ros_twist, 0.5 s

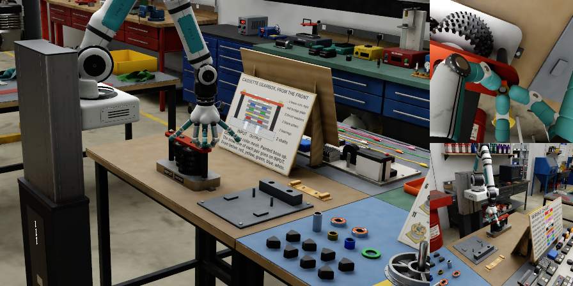R 394 -137 137, 0 0 -100, -57 -82 0, 15, tips 0 -14 132, 113 -37 128, 11 13 133, -8 14 133, -115 -37 127. Base. Camera -803 -1834 817, 56 77 -31, 81 -59 2

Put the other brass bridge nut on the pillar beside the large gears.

twist: {linear: {x: 0.000, y: 0.002, z: -0.001}, angular: {x: 0.00, y: 0.00, z: -1.98}}
gripper: {position: 0.000}
thumb: {thumb_x: 0.000, thumb_y: 0.000, thumb_z: 0.000}
index: {index_x: 0.000, index_y: 0.000, index_z: 0.000}
middle: {middle_x: 0.000, middle_y: 0.000, middle_z: 0.000}
ring: {ring_x: 0.002, ring_y: 0.002, ring_z: 0.002}
little: {little_x: 0.000, little_y: 0.000, little_z: 0.000}
cmd_vel: {linear: {x: 0.000, y: 0.000}, angular: {z: 0.000}}
